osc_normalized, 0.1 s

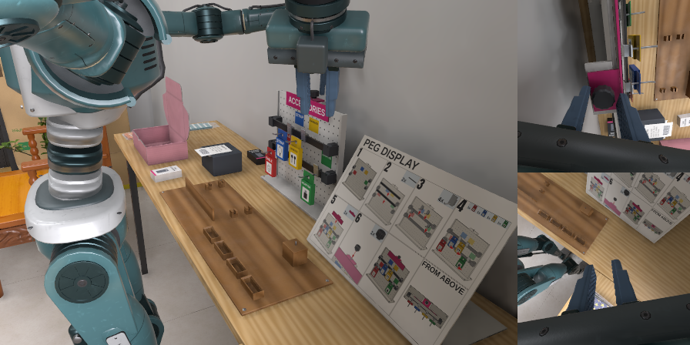R 306 -354 440, 25 33 -91, 79 -61 -1, 22. L 619 213 322, -1 -1 -100, -97 25 1, 36. Base. Camera 31 -830 574, 34 85 -39, 93 -37 0

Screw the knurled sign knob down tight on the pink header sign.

[0.000, 0.000, 0.000, 0.000, 0.000, 0.000, 0.60, -0.001, 0.001, -0.003, 0.013, 0.007, 0.169, 1.00, 0.000, 0.000, 0.000]
